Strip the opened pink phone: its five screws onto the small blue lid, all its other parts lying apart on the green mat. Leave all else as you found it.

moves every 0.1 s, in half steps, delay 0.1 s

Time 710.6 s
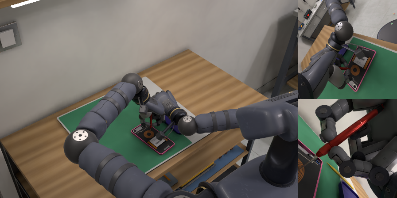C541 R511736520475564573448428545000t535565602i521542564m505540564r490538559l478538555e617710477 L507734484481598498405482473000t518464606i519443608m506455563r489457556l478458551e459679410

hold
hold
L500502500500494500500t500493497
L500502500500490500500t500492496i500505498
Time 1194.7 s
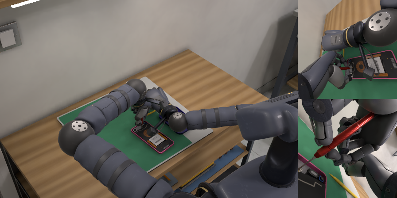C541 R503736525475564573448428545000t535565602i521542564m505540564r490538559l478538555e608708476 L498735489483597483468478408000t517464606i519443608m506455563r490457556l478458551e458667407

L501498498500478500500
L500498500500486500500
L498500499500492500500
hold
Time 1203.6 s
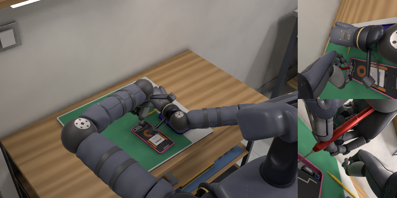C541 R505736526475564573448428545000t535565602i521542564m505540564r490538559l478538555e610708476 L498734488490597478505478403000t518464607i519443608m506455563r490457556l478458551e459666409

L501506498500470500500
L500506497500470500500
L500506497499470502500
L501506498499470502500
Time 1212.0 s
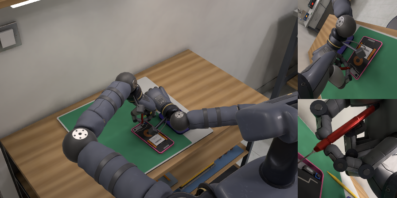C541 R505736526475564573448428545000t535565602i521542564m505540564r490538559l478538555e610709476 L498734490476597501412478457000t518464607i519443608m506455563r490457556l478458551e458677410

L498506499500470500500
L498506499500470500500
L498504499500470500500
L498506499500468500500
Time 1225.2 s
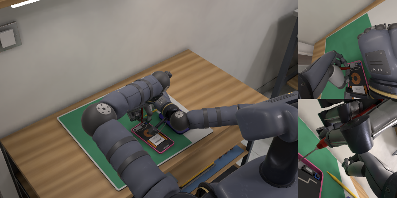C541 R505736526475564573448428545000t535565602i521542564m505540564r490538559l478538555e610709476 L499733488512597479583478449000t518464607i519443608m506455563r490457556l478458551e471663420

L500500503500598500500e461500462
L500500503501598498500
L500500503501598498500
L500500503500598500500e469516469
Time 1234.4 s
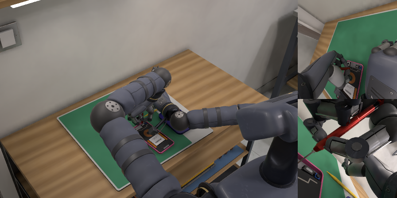C541 R505736526475564573448428545000t535565602i521542564m505540564r490538559l478538555e610708476 L500734488522597490597478505000t518464607i519443608m506455563r490457556l478458551e476665424

L503506500497470500500
L501506498500476500500
L501504498500484500500
hold
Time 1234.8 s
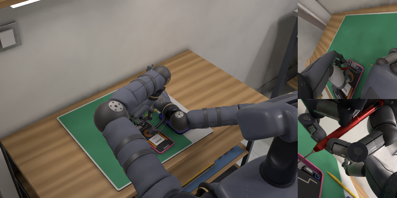C541 R505736526475564573448428545000t535565602i521542564m505540564r490538559l478538555e610708476 L500734488523597495595479524000t518464607i519443608m506455563r490457556l478458551e478666426

L500506500498498499500
hold
hold
hold
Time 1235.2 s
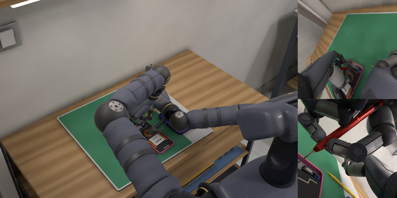C541 R505736526475564573448428545000t535565602i521542564m505540564r490538559l478538555e610708476 L500734488524597495594478526000t518464607i519443608m506455563r490457556l478458551e478666426

L500500500e504492501
L500496500500502500500t501491495i500505498
L500496500500514500500
L500494500500530500500
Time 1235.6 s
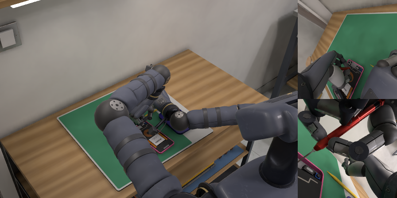C541 R505736526475564573448428545000t535565602i521542564m505540564r490538559l478538555e610708476 L500734488524597495595478525000t518464607i518443608m506455563r490457556l478458551e479665426

L497494500500552500500
L497494500500572500500
L499496502500586500500e469484474
L497498503500594500500
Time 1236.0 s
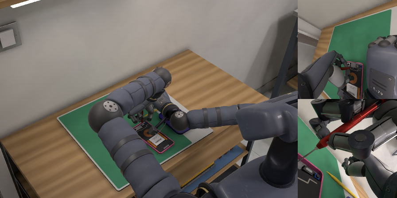C541 R505736526475564573448428545000t535565602i521542564m505540564r490538559l478538555e610708476 L499733488519597485596478482000t518464607i518443608m506455563r490457556l478458551e475663423

L497500503500596500500
L499500502500598500500e460500464
L499500502500598500500
L500498503500598500500e462506464
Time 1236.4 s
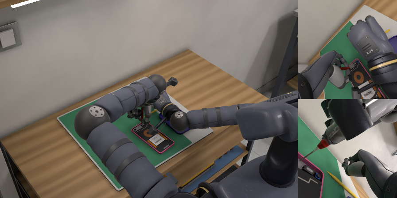C541 R505736526475564573448428545000t535565602i521542564m505540564r490538559l478538555e610708476 L498733488504597476559478422000t518464607i518443608m506455563r490457556l478458551e467662416

L500500503501598498500
L500500503501598498500
L500500503500598500500e477522478
L502500504500598500500
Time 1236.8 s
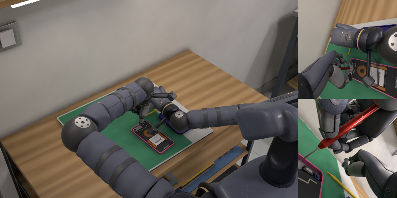C541 R505736526475564573448428545000t535565602i521542564m505540564r490538559l478538555e610708476 L498733489485597481482478404000t518464607i518443608m506455563r490457556l478458551e458666408

L503500503500598500500
L503502500500598500500
L503502500500600500500e505532512
L503502500500598500500
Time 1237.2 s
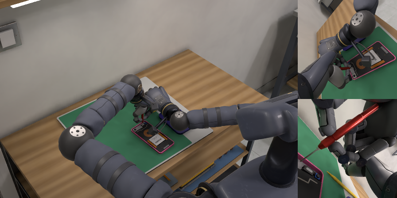C541 R505736526475564573448428545000t535565602i521542564m505540564r490538559l478538555e610708476 L498733490476597493428478434000t518464607i518443608m506455563r490457556l478458551e457672408

L504502501500588500500
L503502500500574500500
L503502500500554500500e517506517
L501502498500534500500
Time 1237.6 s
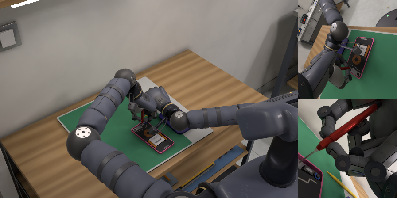C541 R505736526475564573448428545000t535565602i521542564m505540564r490538559l478538555e610708476 L499733490478597508403479488000t518464607i518443608m506455563r490457556l478458551e460678412

L500500500500516500500
L500500500500502500500
L500502500500494500500
L500502500500490500500
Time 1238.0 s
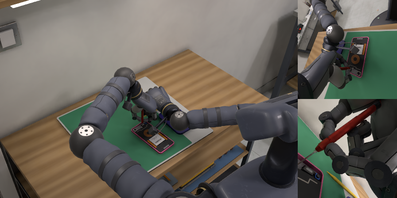C541 R505736526475564573448428545000t535565602i521542564m505540564r490538559l478538555e610708476 L499734491479597510402479497000t518464607i518443608m506455563r490457556l478458551e462678414

L500502500500488500500
L498500499502486501500
L498500499502486501500
L498500499500486500500
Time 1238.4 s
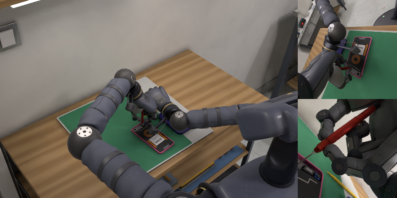C541 R505736526475564573448428545000t535565602i521542564m505540564r490538559l478538555e610708476 L499734490477597509403478488000t518464607i518443608m506455563r490457556l478458551e461678413

L500502500500488500500
L500502500500490500500
hold
hold
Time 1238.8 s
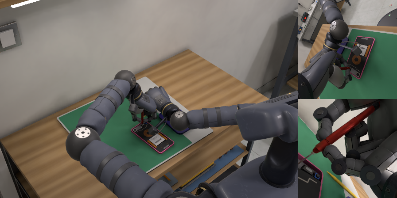C541 R505736526475564573448428545000t535565602i521542564m505540564r490538559l478538555e610708476 L499734490477597507404479480000t518464607i518443608m506455563r490457556l478458551e460678412

hold
L500498500
L500496500500502500500
L500496497500512500500
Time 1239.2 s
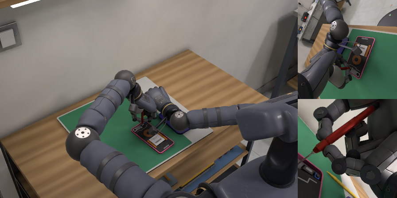C541 R505736526475564573448428545000t535565602i521542564m505540564r490538559l478538555e610708476 L499734490477597507404479480000t518464607i518443608m506455563r490457556l478458551e460678412

L500496497500522500500
L501498498500526500500
L503500500500522500500
hold
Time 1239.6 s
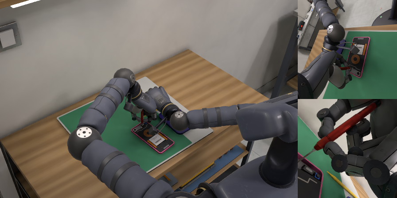C541 R505736526475564573448428545000t535565602i521542564m505540564r490538559l478538555e610708476 L499734490478597510402479495000t518464607i518443608m506455563r490457556l478458551e461679413

L500500500499500502500
L498500499499494502500
L498500499500490500500
L500500500500488500500
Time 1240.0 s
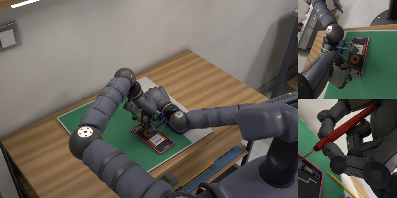C541 R505736526475564573448428545000t535565602i521542564m505540564r490538559l478538555e610708476 L499734490478597510403478495000t518464607i518443608m506455563r490457556l478458551e462679414

L499502502500488500500
L500502500500488500500e495494493
L500502500500486500500
L500502500500488500500
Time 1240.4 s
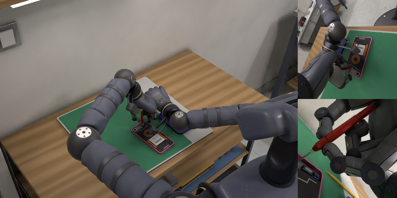C541 R505736526475564573448428545000t535565602i521542564m505540564r490538559l478538555e610708476 L499734490477597508404478486000t518464607i518443608m506455563r490457556l478458551e461678413

L500502500500490500500
L500504500500494500500
hold
hold
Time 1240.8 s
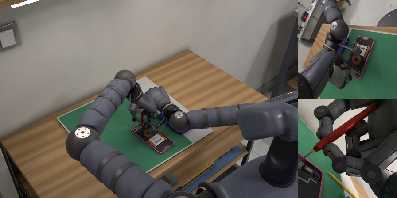C541 R505736526475564573448428545000t535565602i521542564m505540564r490538559l478538555e610708476 L499734490476597506405478480000t518464607i518443608m506455563r490457556l478458551e460678412

hold
L500504500500496500500
L500504500500490500500
L498504499500484500500
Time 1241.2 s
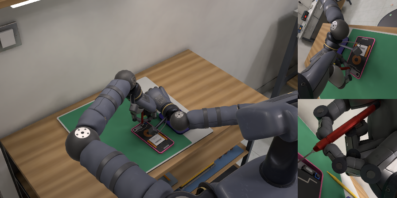C541 R505736526475564573448428545000t535565602i521542564m505540564r490538559l478538555e610708476 L499734490476597506405478477000t518464607i518443608m506455563r490457556l478458551e460678412

L497506500500480500500
L497506500500476500500
L498506499500472500500e494488492
L498506499500470500500
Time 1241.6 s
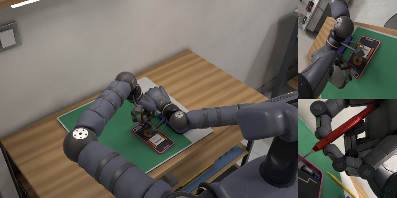C541 R505736526475564573448428545000t535565602i521542564m505540564r490538559l478538555e610708476 L498734490476597502410478462000t518464607i518443608m506455563r490457556l478458551e459677410

L497506500500470500500
L497506500498470499500
L498506499500470500500
L498506499500470500500
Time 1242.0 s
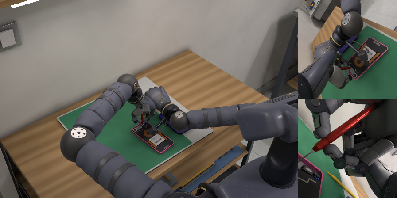C541 R505736526475564573448428545000t535565602i521542564m505540564r490538559l478538555e610708476 L498734490476597496421479443000t518464607i518443608m506455563r490457556l478458551e457674408

L498506499500470500500
L498506499500470500500
L498506499499468502500e500486497
L498506499499468502500
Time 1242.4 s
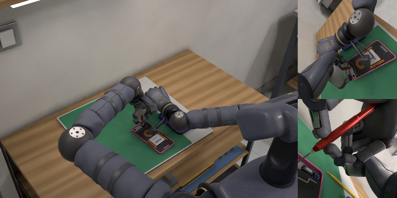C541 R505736526475564573448428545000t535565602i521542564m505540564r490538559l478538555e610708476 L498734489478597492436479426000t518464607i518443608m506455563r490457556l478458551e457673407

L500506500500470500500
L498506499500470500500
L498506499500470500500e503482500
L498506499500470500500
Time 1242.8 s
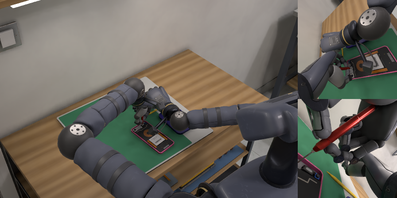C541 R505736526475564573448428545000t535565602i521542564m505540564r490538559l478538555e610708476 L498734489480597487454479414000t518464607i518443608m506455563r490457556l478458551e457670407

L498506499498470499500
L498506499497470500500
L500506500499470502500
L500506500499476502500
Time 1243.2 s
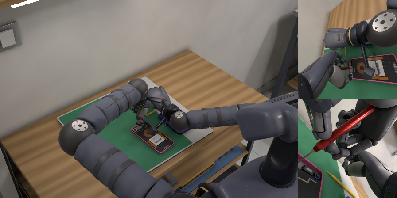C541 R505736526475564573448428545000t535565602i521542564m505540564r490538559l478538555e610708476 L498734489484597482475478406000t518464607i518443608m506455563r490457556l478458551e458667407

L498506499500484500500
L498506499500492500500
hold
L500506500
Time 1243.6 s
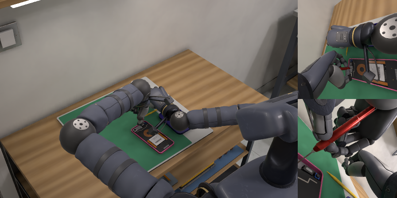C541 R505736526475564573448428545000t535565602i521542564m505540564r490538559l478538555e610708476 L498734489486597481484479404000t518464607i518443608m506455563r490457556l478458551e458666408

hold
hold
hold
L500506500500496500500
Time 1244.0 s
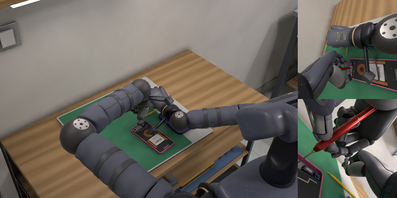C541 R505736526475564573448428545000t535565602i521542564m505540564r490538559l478538555e610708476 L498734489486597481484479404000t518464607i518443608m506455563r490457556l478458551e458666408

L500506500500490500500
L498506499499484502500
L498506499499480502500
L500506500500476500500
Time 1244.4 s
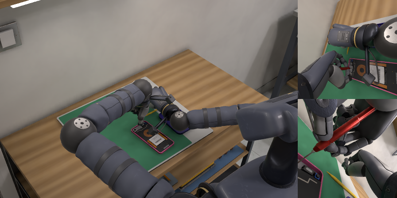C541 R505736526475564573448428545000t535565602i521542564m505540564r490538559l478538555e610708476 L498734489487597480493479403000t518464607i518443608m506455563r490457556l478458551e459666408

L498506499498472499500
L500506497498470499500e511488509
L501506498499470502500
L501506498499470502500
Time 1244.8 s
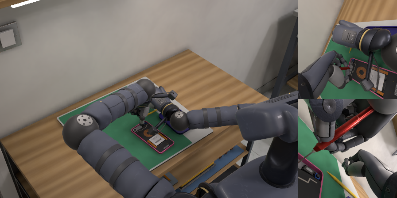C541 R505736526475564573448428545000t535565602i521542564m505540564r490538559l478538555e610708476 L498734488493597478513479403000t518464607i518443608m506455563r490457556l478458551e460664410

L500506497499470502500
L498506499500470500500
L501506498500468500500t500492495i501506497
L501506498497468500500
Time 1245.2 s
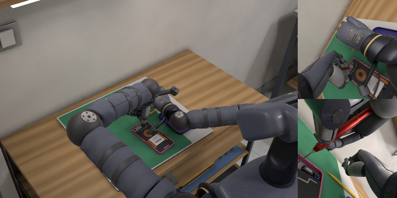C541 R505736526475564573448428545000t535565602i521542564m505540564r490538559l478538555e610708476 L498734488498597477535479409000t518464607i518443608m506455563r490457556l478458551e462663412

L501506498497470500500
L501506498500470500500
L500506497500470500500
L500506497497470500500
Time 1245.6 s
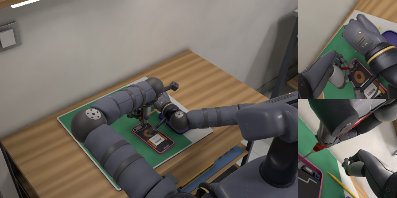C541 R505736526475564573448428545000t535565602i521542564m505540564r490538559l478538555e610708476 L498734488503597477555479419000t517464606i518443608m506455563r490457556l478458551e465662414

L501506498497470500500e517494514
L501506498500470500500
L501506498500470500500
L500506497497468500500
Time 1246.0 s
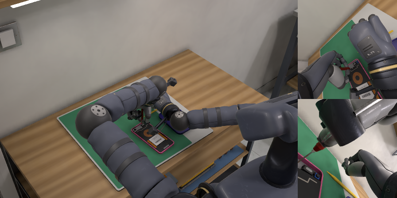C541 R505736526475564573448428545000t535565602i521542564m505540564r490538559l478538555e610708476 L499734488508597478572479433000t517464606i518443608m506455563r490457556l478458551e467662417

L501506498497468500500
L501506498500470500500
L501506498500470500500
L501506498498470499500
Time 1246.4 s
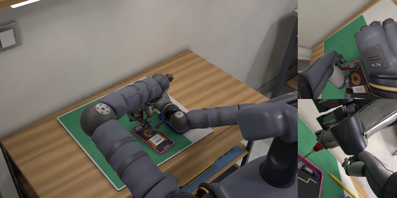C541 R505736526475564573448428545000t535565602i521542564m505540564r490538559l478538555e610708476 L499734488513597481585479452000t517464606i518443608m506455563r490457556l478458551e470662419

L501506498497470500500
L501506498499470502500e515500513
L501506498500470500500
L501506498498470499500
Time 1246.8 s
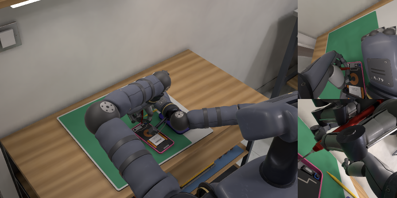C541 R505736526475564573448428545000t535565602i521542564m505540564r490538559l478538555e610708476 L499734488517597484594479472000t517464606i518443608m506455563r490457556l478458551e473663421

L501506498498468499500
L501506498498468499500
L501506498498470499500
L501506498499470502500
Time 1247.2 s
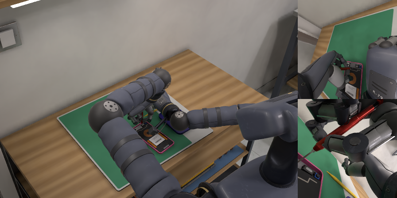C541 R505736526475564573448428545000t535565602i521542564m505540564r490538559l478538555e610708476 L499734488521597488597478494000t517464606i519443608m506455563r490457556l478458551e475664423

L503506500499470502500
L503506500498470499500e514502509
L501506498498470499500
L501504498500476500500
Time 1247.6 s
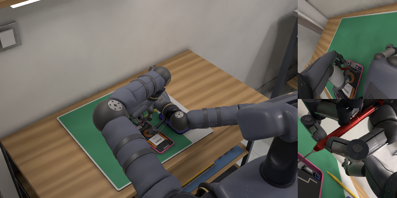C541 R505736526475564573448428545000t535565602i521542564m505540564r490538559l478538555e610708476 L500734488523597493596478516000t517464606i519443608m506455563r490457556l478458551e477664425

L501504498500484500500
L501506498498492499500
hold
hold
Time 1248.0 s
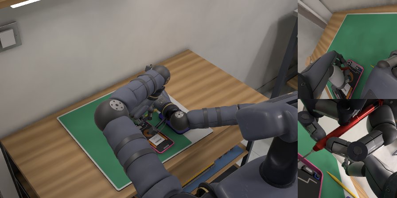C541 R505736526475564573448428545000t535565602i521542564m505540564r490538559l478538555e610708476 L500734488524597496594478526000t517464606i519443608m506455563r490457556l478458551e478665426

hold
L501502498
L501500498
L502498501
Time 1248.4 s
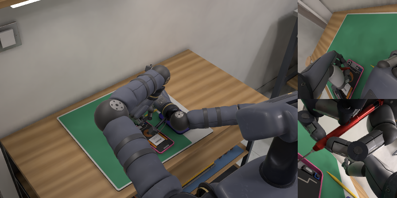C541 R505736526475564573448428545000t535565602i521542564m505540564r490538559l478538555e610708476 L500734488524597495594478526000t517464606i518443608m506455563r490457556l478458551e478665426

L502494501t502492496i501505498
L501492498t502494497i501504499
L501492498
L500496500
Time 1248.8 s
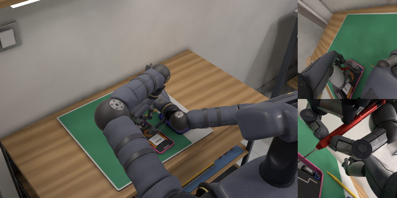C541 R505736526475564573448428545000t535565602i521542564m505540564r490538559l478538555e610708476 L500733488524597495594478526000t518464607i519443608m506455563r490457556l478458551e478665426

hold
hold
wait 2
L500502500500514500500
L497504500500532500500
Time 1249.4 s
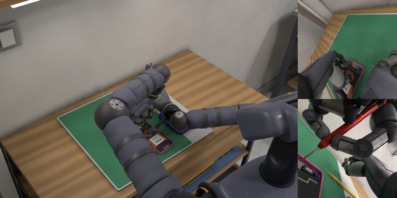C541 R505736526475564573448428545000t535565602i521542564m505540564r490538559l478538555e610708476 L500733488524597495594478525000t518464607i519443608m506455563r490457556l478458551e478664426

L497500500500552500500
L497496500500570500500e477484481
L499496502500586500500
L499500502500594500500t501493496i501504497
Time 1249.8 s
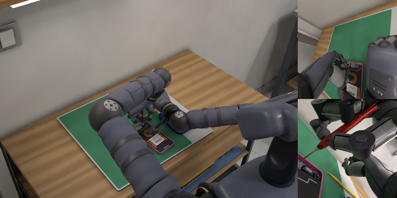C541 R505736526475564573448428545000t535565602i521542564m505540564r490538559l478538555e610708476 L499733488519597485596478482000t518464607i519443608m506455563r490457556l478458551e475663423

L499500502500596500500t501492496i501505497e461492465
L497498503501598498500t501491496
L499498502501598498500i500506497
L500500503500598500500e462508464
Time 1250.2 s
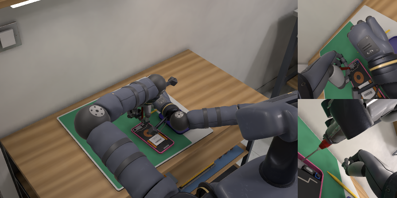C541 R505736526475564573448428545000t535565602i521542564m505540564r490538559l478538555e610708476 L498733488504597476559478422000t518464607i519443608m506455563r490457556l478458551e467661416

L500502503500598500500
L500500503500598500500
L502500501500598500500e475522477
L502500501501598498500
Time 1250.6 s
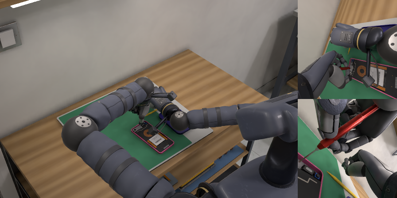C541 R505736526475564573448428545000t535565602i521542564m505540564r490538559l478538555e610708476 L498733489487597479491478403000t518464607i518443608m506455563r490457556l478458551e460665409

L502500501501598498500
L502500501502598501500
L503500503502600501500e505532512
L503502500500598500500
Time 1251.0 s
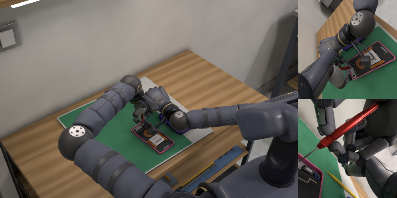C541 R505736526475564573448428545000t535565602i521542564m505540564r490538559l478538555e610708476 L498733490476597494428478434000t518464607i518443608m506455563r490457556l478458551e457672407

L503502500500588500500
L503502500500574500500
L503502500500554500500e517510520
L501502498500536500500
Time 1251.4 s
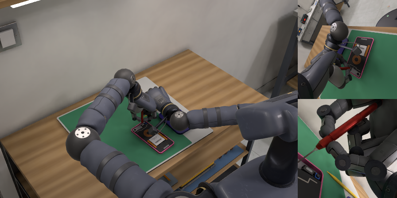C541 R505736526475564573448428545000t535565602i521542564m505540564r490538559l478538555e610708476 L499733490478597508403479487000t518464607i518443608m506455563r490457556l478458551e460678412

hold
L500502500499500502500
L500502500499492502500
L500502500500490500500
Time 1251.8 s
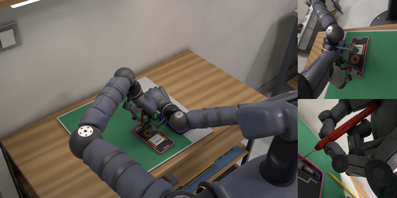C541 R505736526475564573448428545000t535565602i521542564m505540564r490538559l478538555e610708476 L499734490478597510402478497000t518464607i518443608m506455563r490457556l478458551e462678414

L498502499500488500500
L498502499500488500500
L500502500500486500500
L500502500500486500500
